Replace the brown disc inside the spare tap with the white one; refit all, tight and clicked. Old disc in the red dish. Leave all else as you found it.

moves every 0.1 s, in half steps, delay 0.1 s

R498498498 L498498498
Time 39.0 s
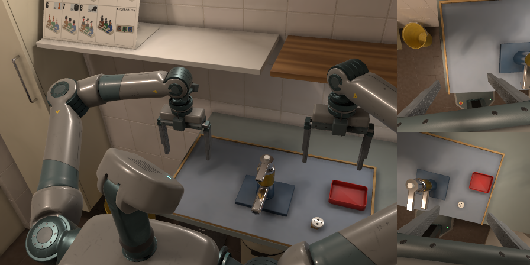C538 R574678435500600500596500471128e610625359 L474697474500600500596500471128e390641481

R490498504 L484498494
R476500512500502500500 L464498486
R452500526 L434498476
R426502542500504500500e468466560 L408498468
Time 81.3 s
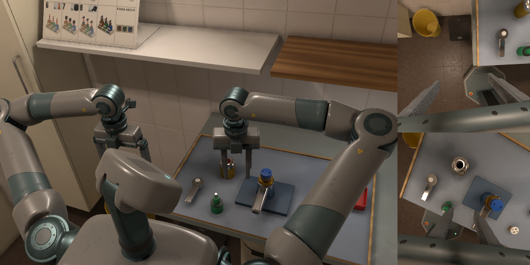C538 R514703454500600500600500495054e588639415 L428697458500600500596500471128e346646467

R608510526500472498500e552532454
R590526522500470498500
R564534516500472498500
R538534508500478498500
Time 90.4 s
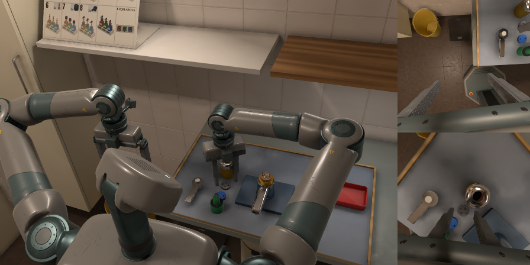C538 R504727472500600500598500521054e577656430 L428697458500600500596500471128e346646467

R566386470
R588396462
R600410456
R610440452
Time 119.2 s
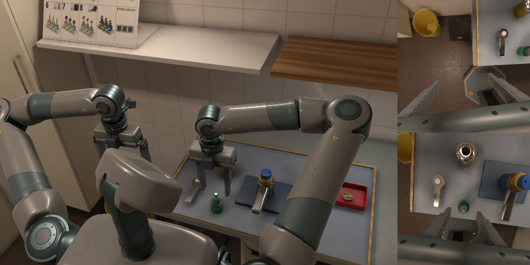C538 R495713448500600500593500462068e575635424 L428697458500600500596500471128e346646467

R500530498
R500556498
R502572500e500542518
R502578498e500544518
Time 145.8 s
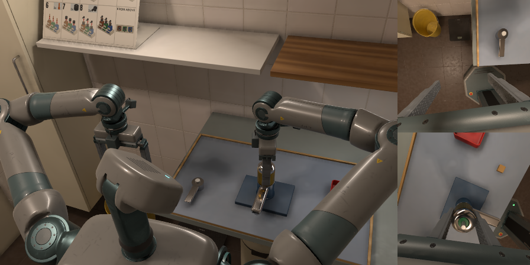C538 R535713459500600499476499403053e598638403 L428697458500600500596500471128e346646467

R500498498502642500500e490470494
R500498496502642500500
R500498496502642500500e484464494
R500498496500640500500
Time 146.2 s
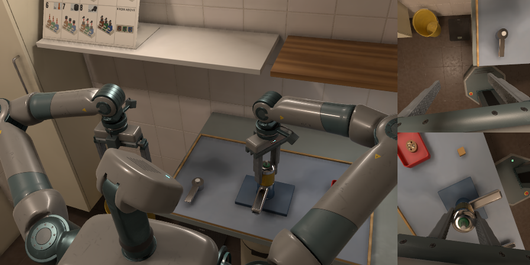C538 R535713459500600500412500452053e596633402 L428697458500600500596500471128e346646467

R500498496500640500500
R500498496500640500500e480464496
R498498496500642500500
R498498496500642500500
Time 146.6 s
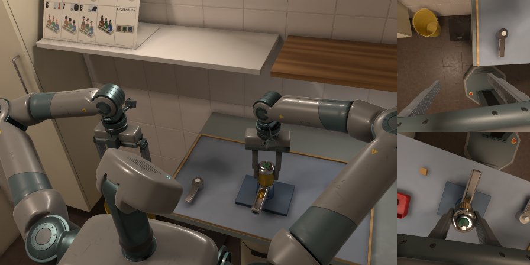C538 R535713459500600500405500531053e594627400 L428697458500600500596500471128e346646467

R498498496500642500500e476460498
R498498496500642500500
R498498496500642500500
R498498496500618500500e472464498
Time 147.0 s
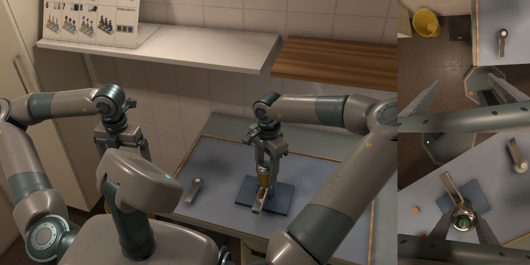C538 R535713459500600500458500591053e590620399 L428697458500600500596500471128e346646467

R498498496500578500500
R498498496500538500514
hold
hold
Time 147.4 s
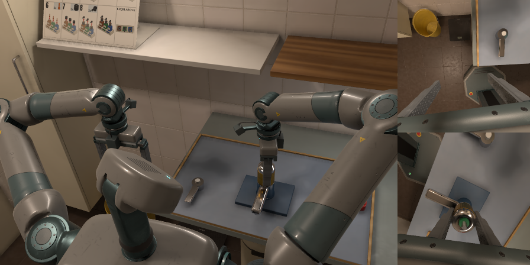C538 R535713459500600500511500599067e587615398 L428697458500600500596500471128e346646467

hold
R500498500500476500500
R500498500500432500500
R500498498500390500500
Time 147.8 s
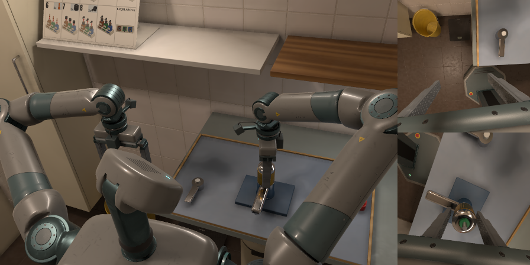C538 R535713459500600500510500600067e587615398 L428697458500600500596500471128e346646467

R502500498500368500500e526544510
R502500498500360500500
R500500498500358500500
R500498498500358500500e520540510
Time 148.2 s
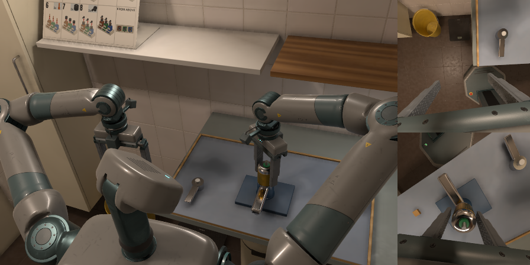C538 R535713459500600500436500577067e592624400 L428697458500600500596500471128e346646467

R500498498500358500500
R500498498502358500500
R500498498502358500500e516538508
R500500498500358500500
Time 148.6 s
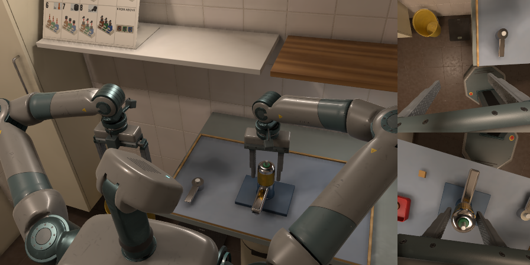C538 R535713459500600500401500516067e594628401 L428697458500600500596500471128e346646467

R500500498500358500500
R500498498500358500500e510534510
R500498498500358500500
R500498498500358500500
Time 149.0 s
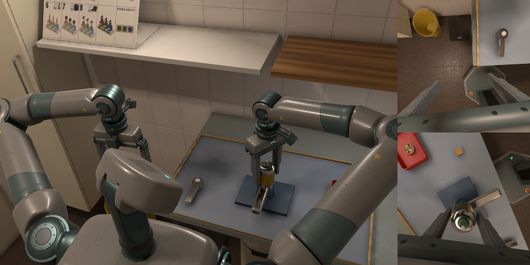C538 R535713459500600500421500438067e597635402 L428697458500600500596500471128e346646467

R500500496500358500500e508530508
R500500498500358500500
R500498498500358500500
R500498498500358500500e504528510
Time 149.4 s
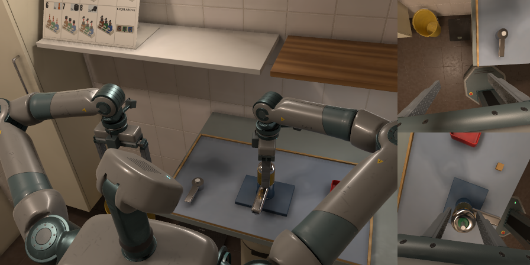C538 R535713459500600500502500400067e599641403 L428697458500600500596500471128e346646467

R500498498500358500500
R500498498500358500500
R500500498502358500500e504526508
R500500498502358500500
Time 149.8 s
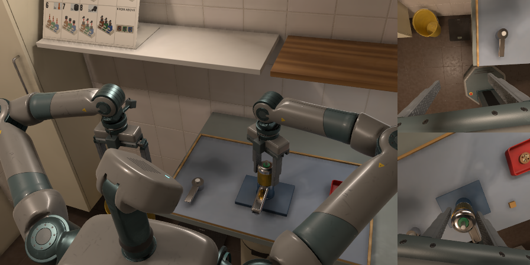C538 R535713459500600500568500426067e600644404 L428697458500600500596500471128e346646467

R500498498502358500500
R500498496500358498500e500524510
R500498498500358498500
R500498498500382498500
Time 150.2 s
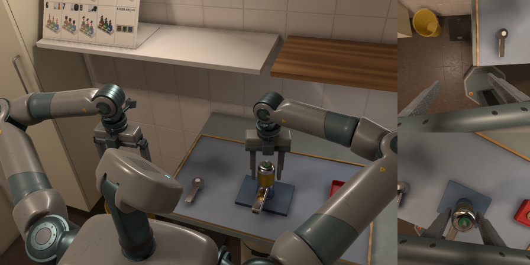C538 R535713459500600500600500499067e601648405 L428697458500600500596500471128e346646467

R500500498500426500500
hold
hold
hold
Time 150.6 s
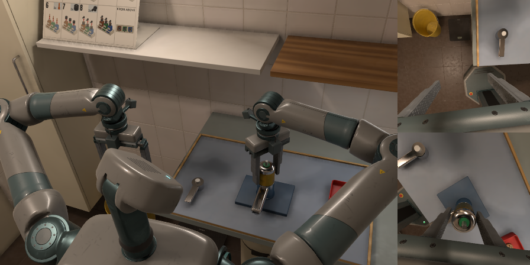C538 R535713459500600500587500550067e601651405 L428697458500600500596500471128e346646467

hold
R500498498500500500460
R500498498500500500460
R498498498500500500460
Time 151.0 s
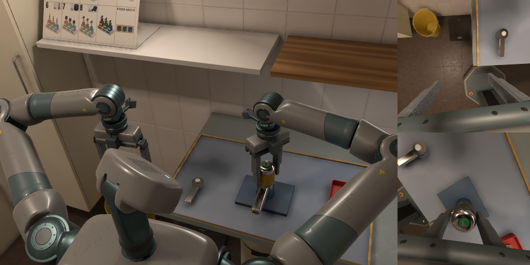C538 R535713459500600500586500550053e601651405 L428697458500600500596500471128e346646467

R498498498500500500490
R498498498500508500490
R498498498500544500490e496488500
R500498498500586500500
R500498498500618500500
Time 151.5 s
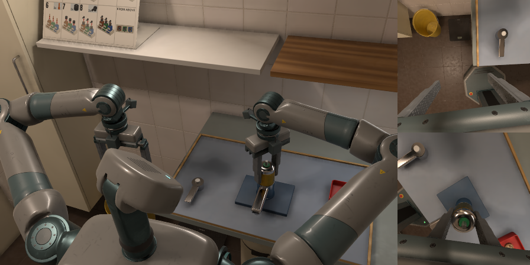C538 R535713459500600500592500539054e601650405 L428697458500600500596500471128e346646467

R500498498500632500500e496476496
R500498498500636500500
R500498498500636500500
R500498498500636500500e494474496
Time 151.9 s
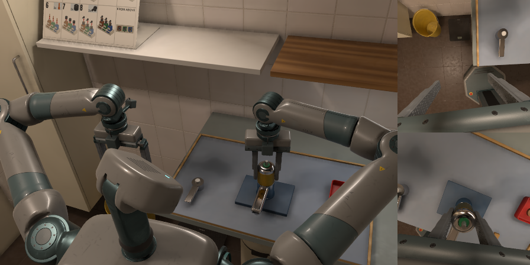C538 R535713459500600500597500475054e600647404 L428697458500600500596500471128e346646467

R500498498500636500500
R500498498500636500500
R500498498500636500500e494478496
R500498498500636500500
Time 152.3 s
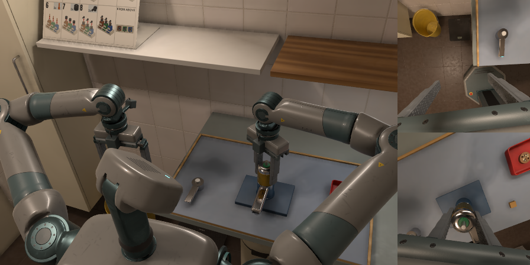C538 R535713459500600500551500414054e599643404 L428697458500600500596500471128e346646467

R500498498500638502500e492474496
R500498498500638502500
R500498498500636502500
R500498496500636502500e490472494
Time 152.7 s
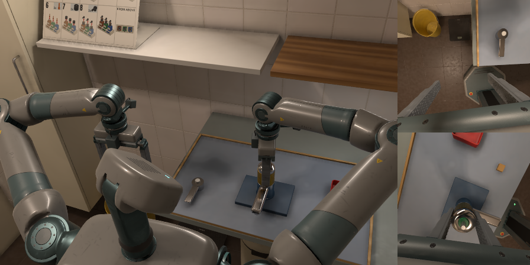C538 R535713459500600500474500403054e598638403 L428697458500600500596500471128e346646467

R500498496500636502500
R500498496500636502500
R500498496500634502500e488472494
R500498496500626500500
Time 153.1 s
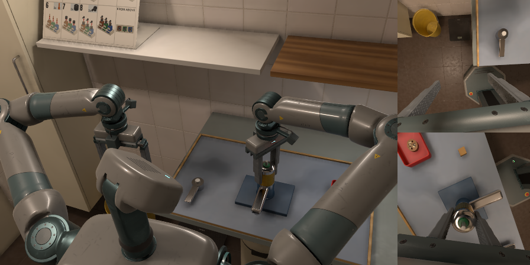C538 R535713459500600500409500459054e596632402 L428697458500600500596500471128e346646467

R500498496502614500500
R500498496502598500500
R498498496502586500500
R498498496502570500500
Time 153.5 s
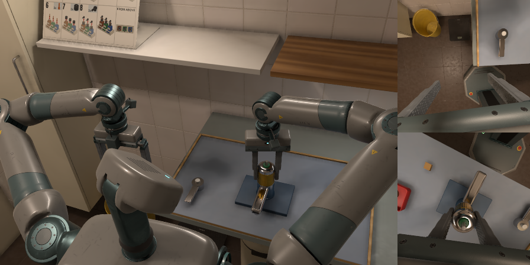C538 R535713459500600500401500515054e594629401 L428697458500600500596500471128e346646467

R500498498500556500500e492484500
R500498500500540500500
hold
R500498498500512500500
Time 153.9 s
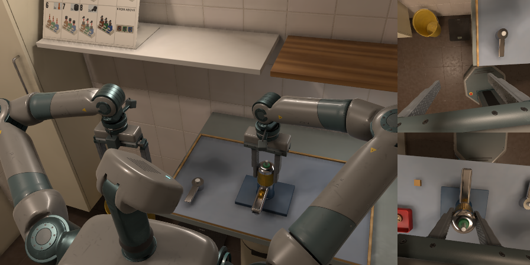C538 R535713459500600500411500546054e594626400 L428697458500600500596500471128e346646467

hold
hold
hold
R500498498500506500513
hold
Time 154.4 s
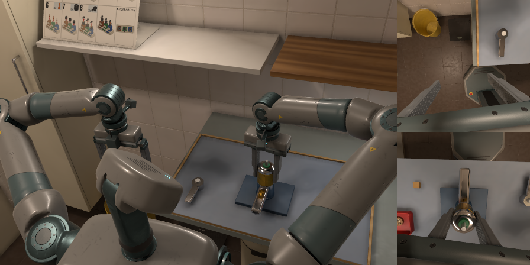C538 R535713459500600500413500549056e593626400 L428697458500600500596500471128e346646467

hold
hold
R500492498500492500500
R500484498500478500500
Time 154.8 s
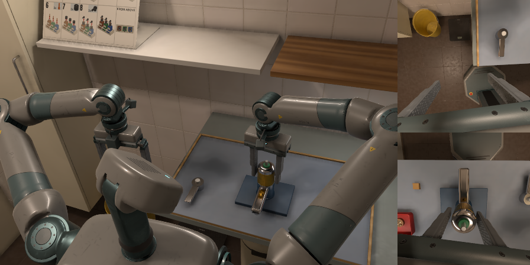C538 R535713459500600500414500551067e593626400 L428697458500600500596500471128e346646467

R500468498500456500500
R500454498500434500500
R500436498500416500500
R498422498500408500500e500492492
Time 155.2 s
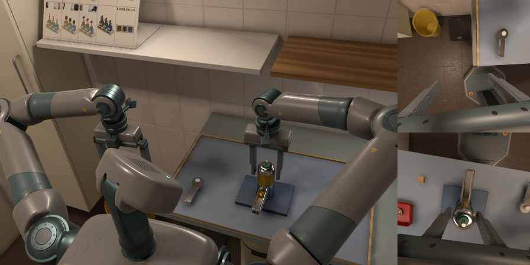C538 R535709459500600500405500532067e594626400 L428697458500600500596500471128e346646467

R486418500500406500500e490486500
R468422506500406500500e478484516
R444444512500406500500e466492538
R426472518500406500500e458502556
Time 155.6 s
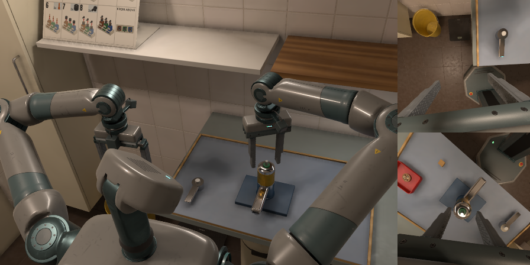C538 R532695460500600500404500472067e591624400 L428697458500600500596500471128e346646467

R416500520500406500500e452512568
R412518522500406500500
R414532520500406500469
R416538520502406500500
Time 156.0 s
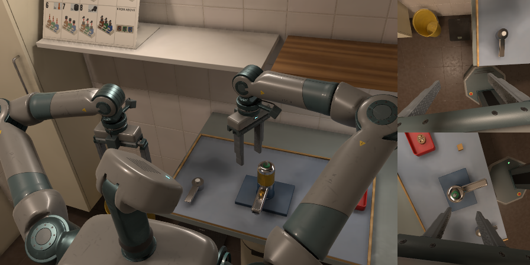C538 R520694463500600500428500431067e585625409 L428697458500600500596500471128e346646467

R418544520502406500500
R420546520502406502500e450540566
R422550518500408502500
R424552518500408500500
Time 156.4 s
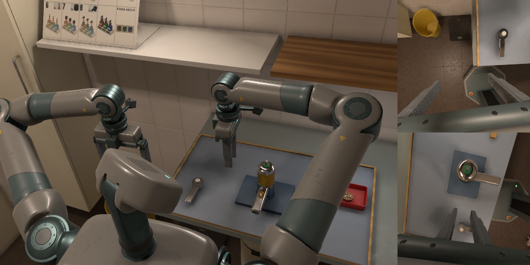C538 R506701467501600500475500403036e577631421 L428697458500600500596500471128e346646467

R426554518500406500500
R426554518500406500500
R430554516500406502500
R436552514500406500500e450550546
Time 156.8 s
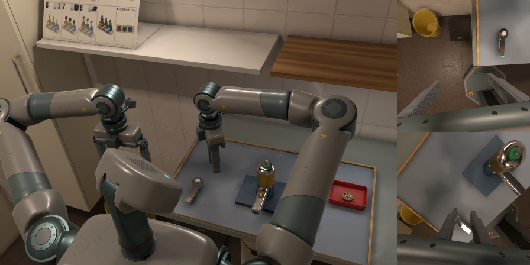C538 R493710470500600500529500404036e568639431 L428697458500600500596500471128e346646467

R444548512502406502500e456546538
R452542512502406500500
R462536508502414500500
R474530506500430500500
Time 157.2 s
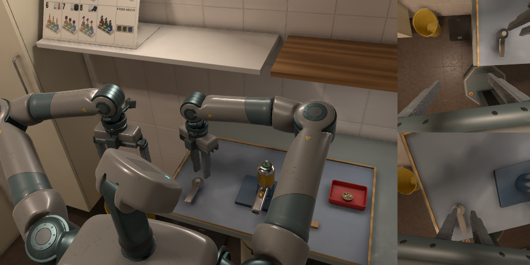C538 R483719473500600500574500433036e560647438 L428697458500600500596500471128e346646467

R484520502500452500500
R492510500500474502500
hold
hold
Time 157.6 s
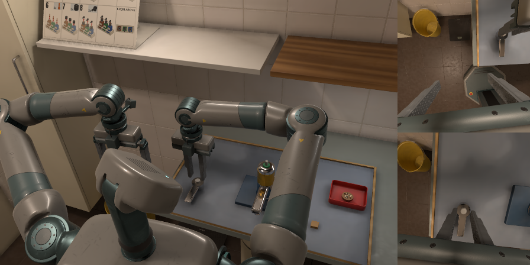C538 R479723474500600500592500462036e557652441 L428697458500600500596500471128e346646467

hold
R502512496
R502524496
R502532496
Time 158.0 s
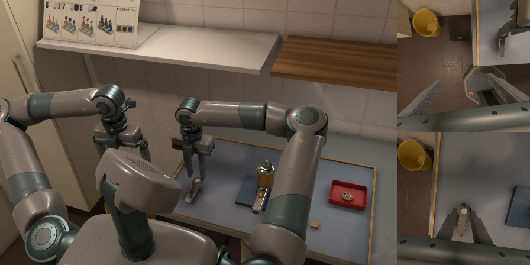C538 R479723474500600500593500462036e557652441 L428697458500600500596500471128e346646467

R502528498
R502518498
hold
hold
